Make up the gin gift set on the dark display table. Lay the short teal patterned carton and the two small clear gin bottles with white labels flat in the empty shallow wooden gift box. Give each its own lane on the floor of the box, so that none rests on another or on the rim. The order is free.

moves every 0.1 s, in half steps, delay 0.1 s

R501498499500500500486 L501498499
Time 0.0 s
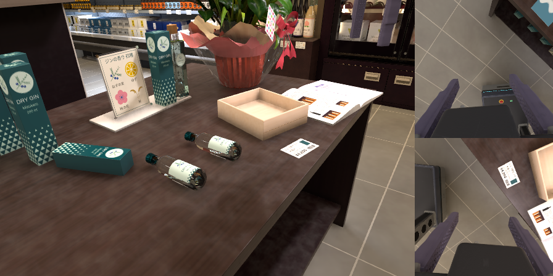C528 R574528390500600500490500600080e584465367 L447528175500600500490500600080e472465177

R487498502500504500500
R468498508500510500500
R438498518500518500500
R413498525500526500500
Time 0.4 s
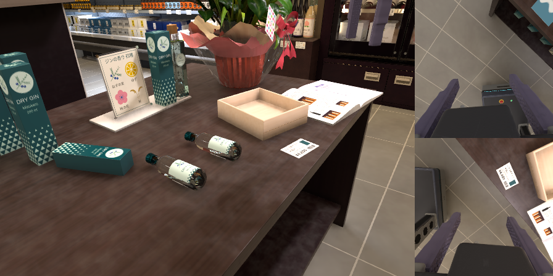C528 R568528392500600500497500600066e579465369 L447528175500600500490500600080e472465177

R395498529500532500500
R385498531500534500500
R382498531501536501500
R382498531501536501500
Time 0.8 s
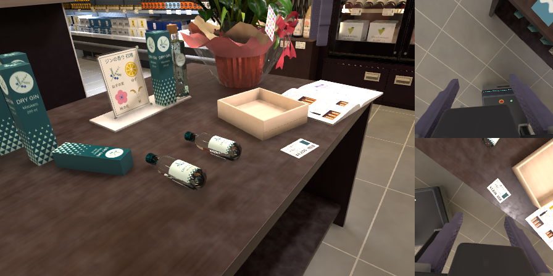C528 R546528398501600500520500598066e559465377 L447528175500600500490500600080e472465178

R385498531500534503500
R386498532499534501500 L500498500
R386498532500534500500
R385498531500534500500
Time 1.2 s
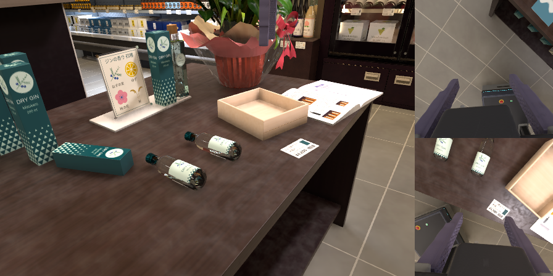C528 R523528404501600500542500591066e539465385 L447528175500600500490500600080e472465178

R389498529501534501500
R403498526501530501500
R424496522501524501500
R445496514499516501500
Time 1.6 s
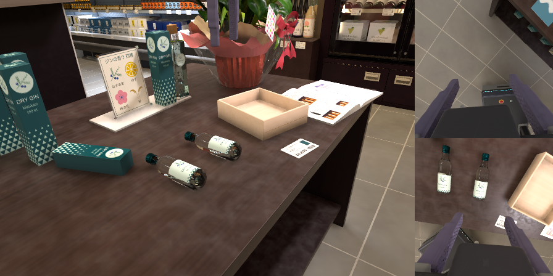C528 R503528410501600500560499580066e520465391 L447528176500600500490500600080e472465178

R468496508499510501500
hold
hold
R501496499501500501500
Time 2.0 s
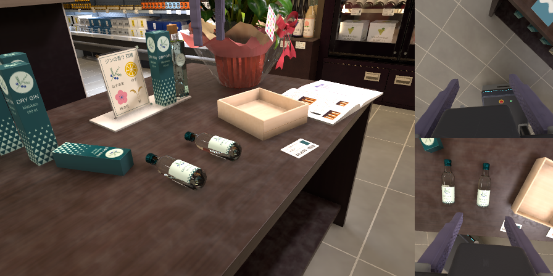C528 R499528411500600499564500577066e516465393 L447528175500600500490500600080e472465178

hold
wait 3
R501500499 L501502499
R501508499e500512500 L501510499e500512500
R501520499e500522500 L500520497e500522500
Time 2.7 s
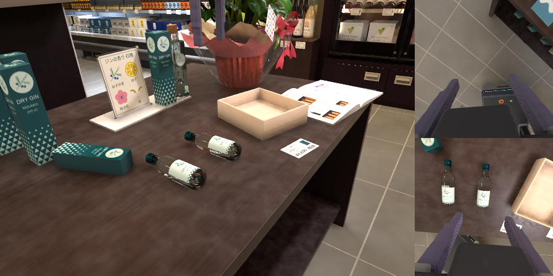C528 R499529411500600500564500577066e516466393 L447528175500600500490500600080e472466178

R501532499e500534500 L500532497e500534500
R501544499e500542500 L501544499e500542500
R501554499e500548500 L501554499e500548500
R501560499e500550500 L501560499e500550500
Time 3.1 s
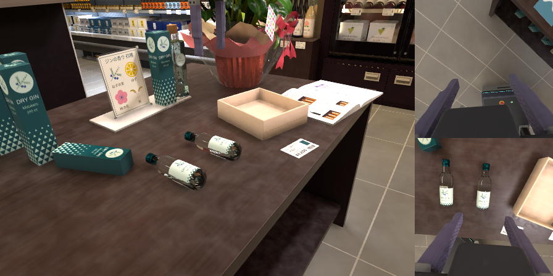C528 R499536411500600500564500577066e516474393 L447536175500600500490500600080e472474178

R501560499e499548501 L501560499e500548500
R501558499e499548501 L501558499e500548500
R501560499e499548501 L501560499e500548500
R501558499e497548500 L501560499e500548500
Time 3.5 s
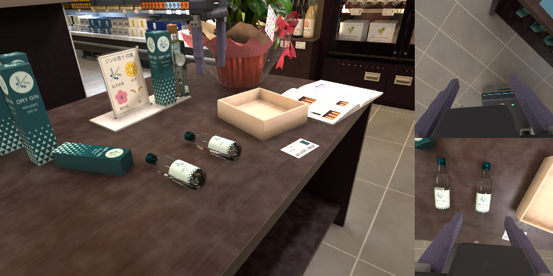C528 R499546411500600500564500577066e517484393 L447546175500600500490500600080e472484178

R501558499e497548500 L501558499e500548500
R501560499e497548500 L501560499e500548500
R501558499e497548500 L501560499e500548500
R501558499e499548501 L501558499e500548500
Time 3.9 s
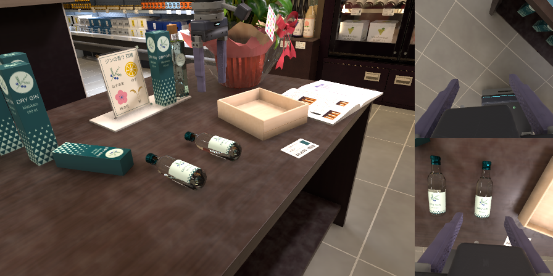C528 R499556411500600500564500577066e517494393 L447556175500600500490500600080e472494178

R501558499e499548501 L501558499e500548500
R500558500e499548501 L501558499e500548500
R500558500e497548500 L500560500e500548500
R501558499e497548500 L500560500e500548500
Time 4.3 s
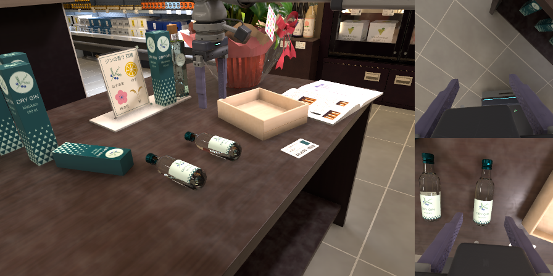C528 R499566411500600500564500577066e516504393 L447566175500600500490500600080e472504177

R500558497e499548499 L501560499e500548500
R500554497e499548499 L501554499e500548500
R501544499e499546501 L501544499e500546500
R501528499e500532500 L501530499e500532500
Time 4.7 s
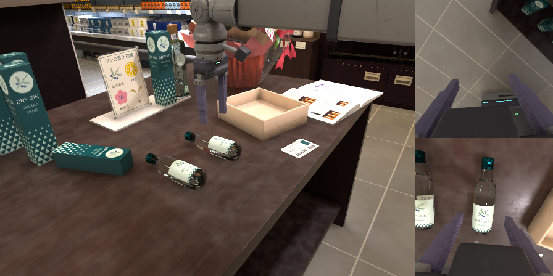C528 R499576411500600500564500577066e516514393 L447576175500600500490500600080e472514178

R501512499 L501512499
hold
R501496499
hold
hold
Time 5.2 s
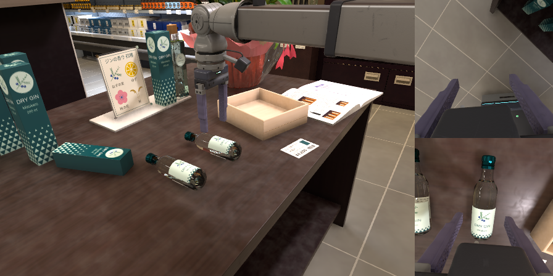C528 R499579411500600500564500577066e516516393 L447579175500600500490500600080e472516178

R500500500 L500502500
R500512500e499516501 L500514500e500516500
R501530499e499532501 L501530499e500532500
R501546499e500544500 L501548499e501544499
R501556499e500548500 L501556499e500548500
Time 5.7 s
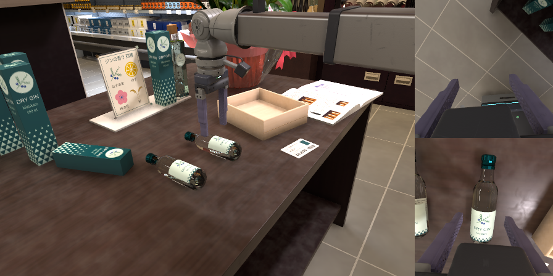C528 R499584411500600500564500577066e516521393 L447584175500600500490500600080e472521178

R500558500e499550501 L501560499e500550500
R501556499e499548501 L501556499e500548500
R501546499e499548501 L501548499e500548500
R501530499e500532500 L499530499e499532499
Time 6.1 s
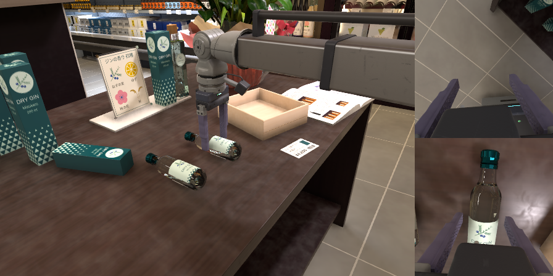C528 R499594411500600500564500577066e516531393 L447594175500600500490500600080e472531178

hold
hold
hold
hold
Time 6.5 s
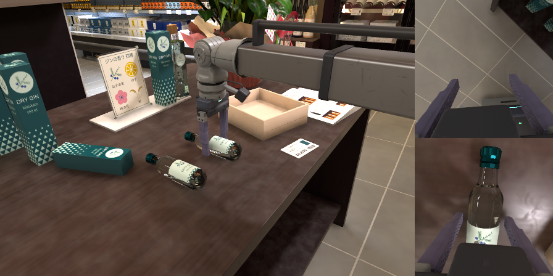C528 R499596411500600500564500577066e516533393 L447596175500600500490500600080e472533178

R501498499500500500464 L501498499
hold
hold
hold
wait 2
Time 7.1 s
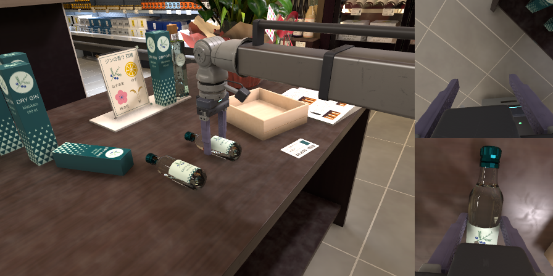C528 R499596411500600500564500577047e517533393 L447596175500600500490500600080e472533177

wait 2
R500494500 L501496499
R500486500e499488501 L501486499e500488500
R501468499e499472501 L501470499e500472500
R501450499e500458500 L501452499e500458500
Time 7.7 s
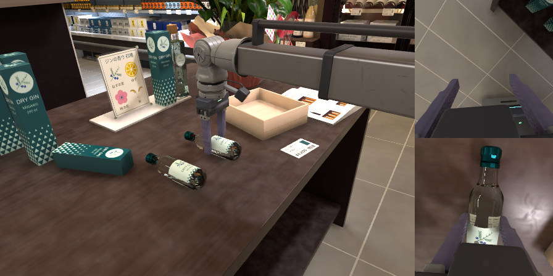C528 R499595411500600500564500577047e516531393 L447594175500600500490500600080e472531177

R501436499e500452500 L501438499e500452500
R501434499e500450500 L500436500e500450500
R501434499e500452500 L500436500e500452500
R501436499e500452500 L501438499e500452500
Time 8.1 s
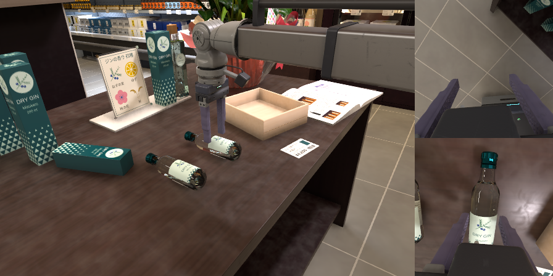C528 R499585411500600500564500577047e517520393 L447584175500600500490500600080e472520178

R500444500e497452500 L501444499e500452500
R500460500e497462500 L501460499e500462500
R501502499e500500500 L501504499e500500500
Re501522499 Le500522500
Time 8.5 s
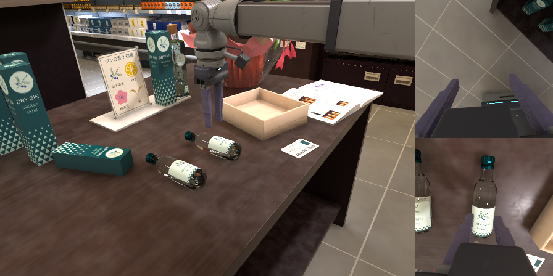C528 R499576411500600500564500577030e516514393 L447576175500600500490500600080e472514177

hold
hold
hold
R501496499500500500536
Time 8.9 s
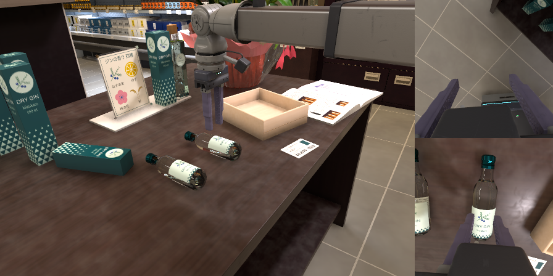C528 R499579411500600500564500577030e517516393 L447579175500600500490500600080e472516177

hold
hold
hold
hold
hold
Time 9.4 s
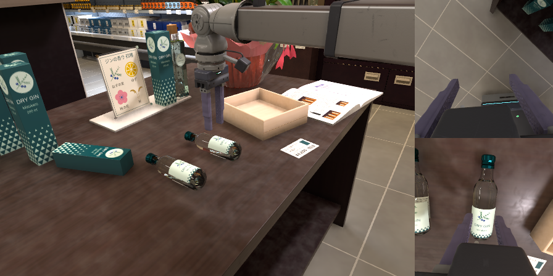C528 R499579411500600500564500577044e517516393 L447579175500600500490500600080e472516177

hold
hold
hold
hold
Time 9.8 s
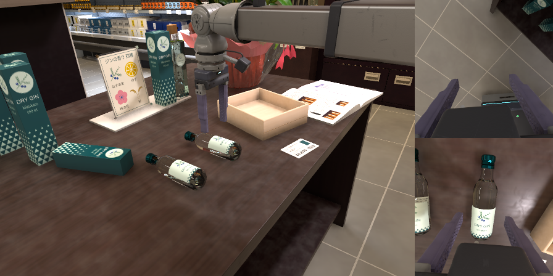C528 R499579411500600500564500577066e517516393 L447579175500600500490500600080e472516177

hold
hold
hold
R500498500
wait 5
R500496497
hold
hold
hold
R501498499 L500500500
R501508499e500512500 L500510500e500512500
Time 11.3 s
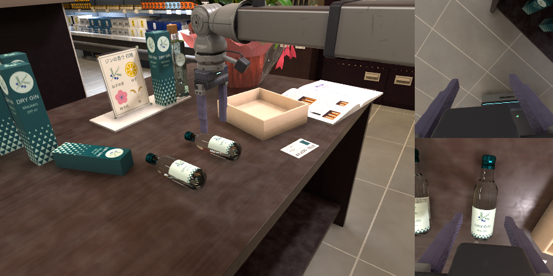C528 R499579411500600500564500577066e516516393 L447579175500600500490500600080e472516177

R501526499e500530500 L501528499e500530500
R501544499e500544500 L501546499e500544500
R501554499e500550500 L501556499e500550500
R500558500e500550500 L501558499e500550500
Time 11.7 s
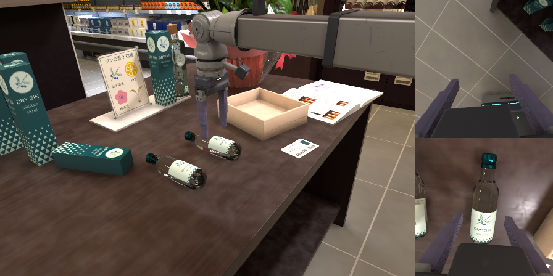C528 R499585411500600500564500577066e516524393 L447585175500600500490500600080e472524177

R500554500e500548500 L501556499e500548500
R501546499e500548500 L501546499e500548500
R501528499e500532500 L500530500e500532500
hold
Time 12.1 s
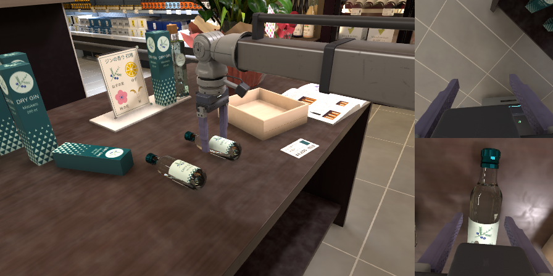C528 R499595411500600500564500577066e516533393 L447595175500600500490500600080e472533177

hold
L501496499
hold
hold
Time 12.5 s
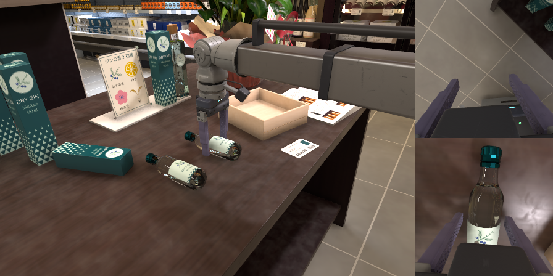C528 R499596411500600500564500577066e516533393 L447595175500600500490500600080e472533178

R501496499500500500464
hold
hold
hold
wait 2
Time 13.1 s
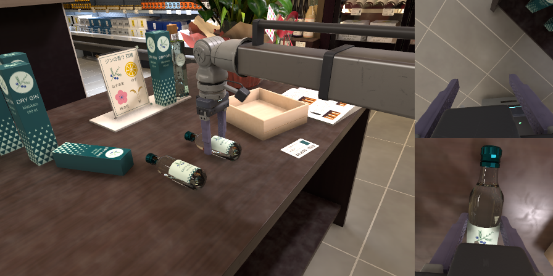C528 R499596411500600500564500577047e516533393 L447595175500600500490500600080e472533178

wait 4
R500494500 L501496499
R500484500e500488500 L501486499e500488500
R501468499e500472500 L501468499e500472500
R503450497e501458499 L501452499e500458500
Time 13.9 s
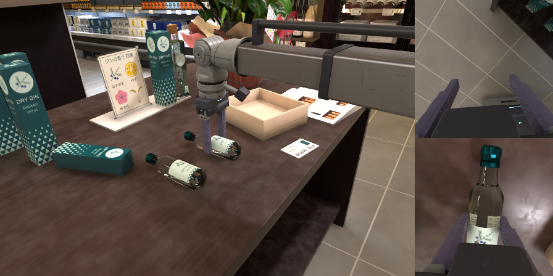C528 R499594411500600500564500577047e516530393 L447594175500600500490500600080e472530178

R501436499e500452500 L501440499e500452500
R501432499e500450500 L501436499e500450500
R501432499e500452500 L500436497e500452500
R501434499e500452500 L500438497e500452500
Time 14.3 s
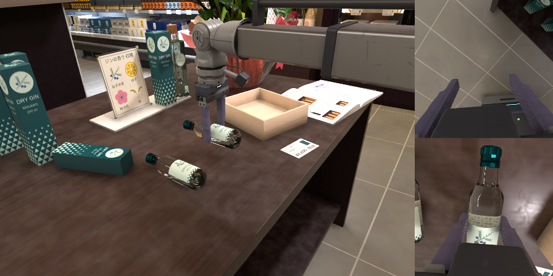C528 R499585411500600500564500577047e516520393 L447584175500600500490500600080e472520177

R501440499e500452500 L501444499e500452500
R501458499e500462500 L501460499e500462500
R501478499
hold
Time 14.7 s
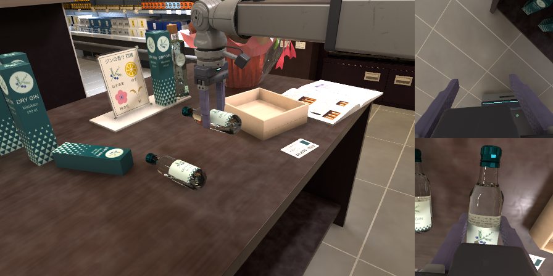C528 R499576411500600500564500577047e516513393 L447576175500600500490500600080e472513177

hold
hold
hold
R514494511500502500500
R530494526500506500500
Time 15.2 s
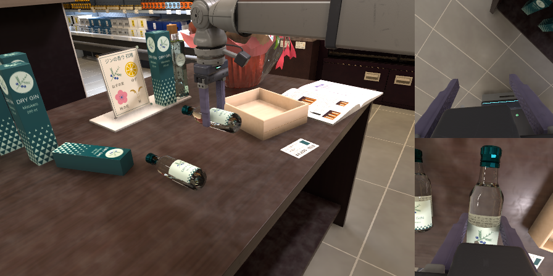C528 R499576411500600500564500577047e517513393 L447576175500600500490500600080e472513177

R552496547500510500500
R565494562500512500500
R575496572500512500500
R578496575500512500500
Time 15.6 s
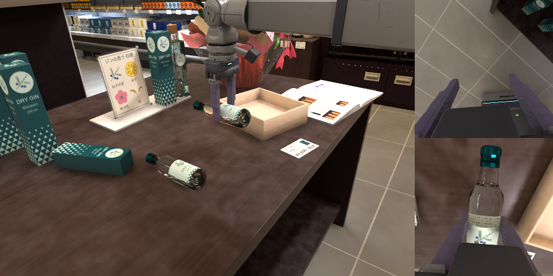C528 R509576421500600499569500573047e527513404 L447576175500600500490500600080e472513177

R581496575503512500500
R579494573503514500500
R581494575501514499500
R578494575500514500500
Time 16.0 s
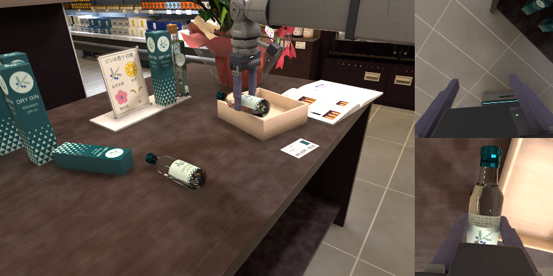C528 R525576436500600500575500566047e540513417 L447576175500600500490500600080e472513177

R578496575500514500500
R575494572500512500500
R571494565500512500500
R562494557500510500500
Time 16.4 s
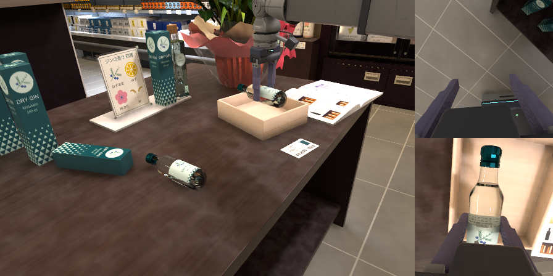C528 R540576451500600500580500560047e553513430 L447576175500600500490500600080e472513177

R548494543501508499500
R532494530501506499500
R516494515
hold
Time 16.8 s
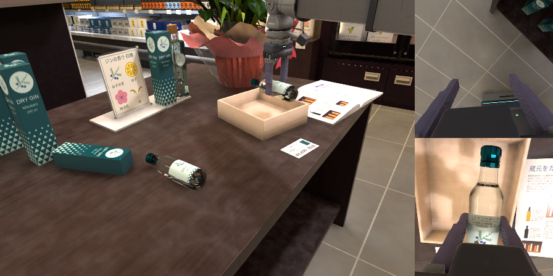C528 R549576459500600500584500555047e558513436 L447576175500600500490500600080e472513177

hold
hold
R501500499 L501504499
R501512499e503518500 L501518499e500518500
R501530499e503534500 L501536499e500534500
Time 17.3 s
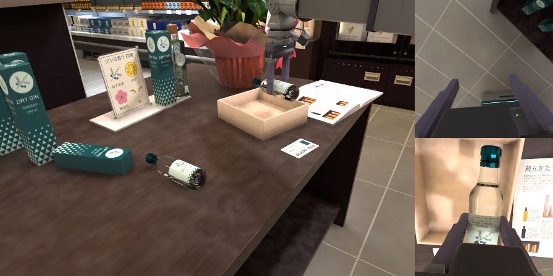C528 R549577460500600500584500555047e559514437 L447577175500600500490500600080e472514177

R500546497e501546499 L500550500e499546501
R500552497e501550499 L500558500e499550501
R500550497e501550499 L500554497e500550500
R501540499e500546500 L500546497e500546500
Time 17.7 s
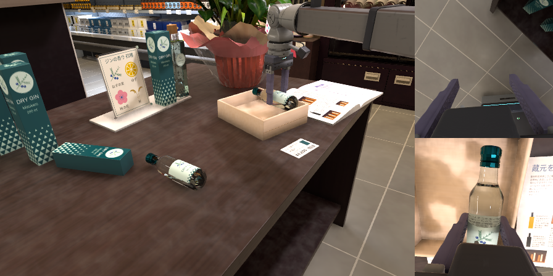C528 R549587460500600500584500555047e559524436 L447587175500600500490500600080e472524178

R501524499e501530501 L500528497e500530500
hold
L501498499
hold
hold
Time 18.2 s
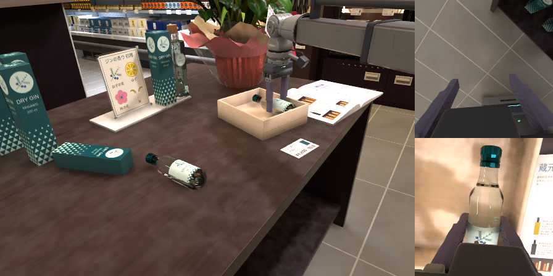C528 R549591460500600500584500555047e559528437 L447590175500600500490500600080e472528177

R500496497500500500510
R500496497500500500504
hold
hold
hold
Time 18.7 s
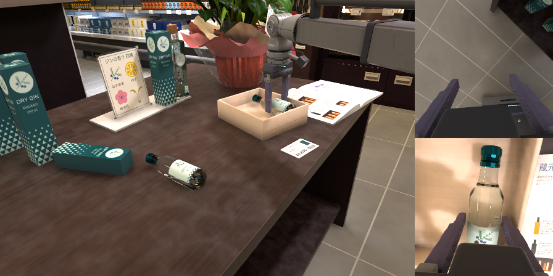C528 R549590460500600500584500555051e558528436 L447590175500600500490500600080e472528177

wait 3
R500494500 L501496499
R500484500e503488500 L501486499e500488500
R501466499e503470500 L501468499e500470500
R501450499e501456499 L500452497e500456500
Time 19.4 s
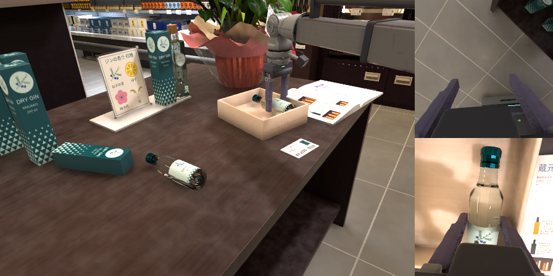C528 R549589460500600500584500555051e558525437 L447589175500600500490500600080e472525177

R501442499e501450499 L500444497e500450500
R501446499e501450499 L500448497e500450500
R500458497e501460499 L500460500e500460500
R500476497e501480499 L500478500e500480500
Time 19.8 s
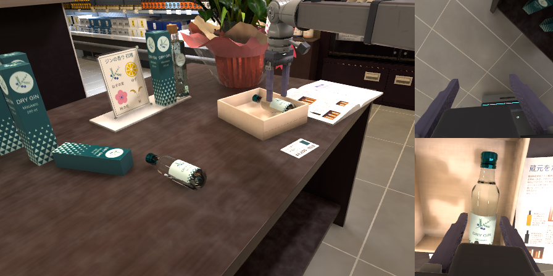C528 R549579460500600500584500555051e559516437 L447579175500600500490500600080e472516177

hold
hold
R487498485501498501515
R472496468501496501500
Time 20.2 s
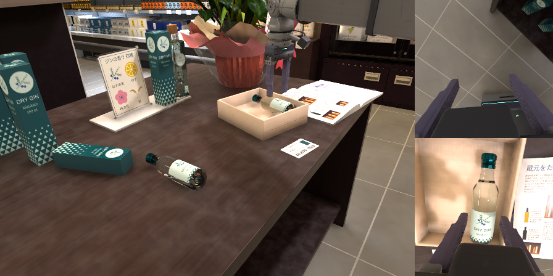C528 R549578460500600500584500555051e558515436 L447578175500600500490500600080e472515178

R451496447500494500500
R438496432500492500500
R426496421500492500500
R425496417500492500500
